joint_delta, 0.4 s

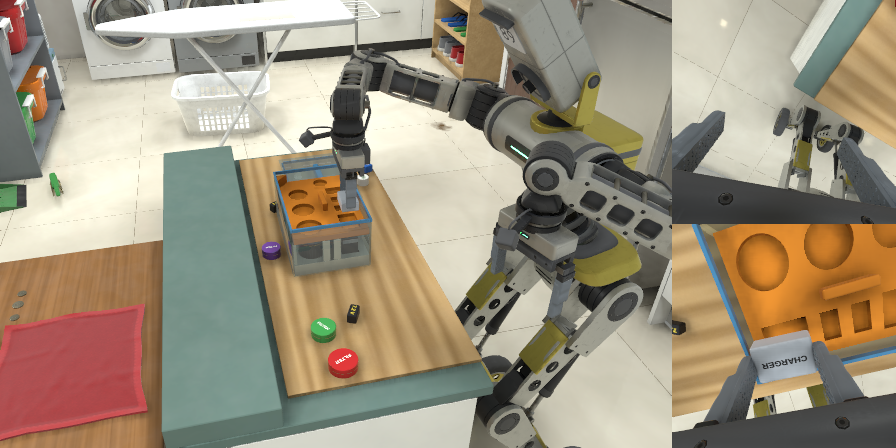R joints 106 39 -91 101 -76 96 74, 434 -149 177, 0 0 -100, -20 -98 0, 55. L joints 136 72 -106 116 -65 109 -125, 331 318 250, 0 0 -100, 16 -99 0, 110. Torso joints 308. Base. Camera 864 890 871, -30 -77 -56, -93 37 -2

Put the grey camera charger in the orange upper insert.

R508506486506506492495487 L499501499502499499500500 T501 B500500500
